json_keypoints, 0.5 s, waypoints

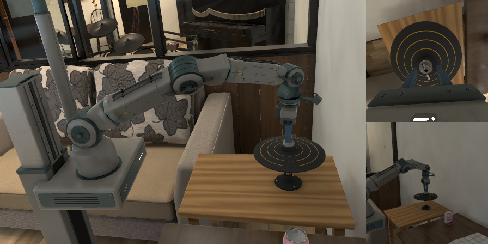R 732 138 945, 0 -1 -100, -23 -97 1, 50. Base. Camera 571 -911 1519, -18 89 -42, 98 14 -12
{"arm": {"points": [732.8, 138.9, 1065.4, 740.4, 172.3, 945.2, 724.3, 104.3, 945.6]}, "base": [0.0, 0.0, 0.000]}

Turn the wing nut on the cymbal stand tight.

{"arm": {"points": [729.6, 128.0, 1088.1, 738.3, 161.1, 968.0, 721.2, 93.4, 968.3]}, "base": [0.1, 0.0, 0.000]}
